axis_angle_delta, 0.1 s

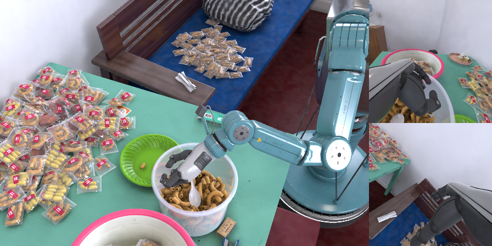R 567 25 281, 0 0 -100, 100 0 0, 96, tips 15 -12 123, 21 106 124, 4 106 125. L 445 696 162, 76 6 -65, 10 -99 3, 9, tips 17 -30 107, 18 -65 108, 7 -44 73. Camera 160 1269 1085, 25 -61 -75, -93 -38 1

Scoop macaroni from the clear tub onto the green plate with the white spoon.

right position: 0.0 0.0 0.0
left position: -0.7 -1.0 -0.2; rotation: 0.21 0.19 -0.96 9.4; gripper: 1.4; thumb: 0.0 0.2 -0.1; index: -0.1 -0.2 0.0; middle: 0.0 0.0 0.0
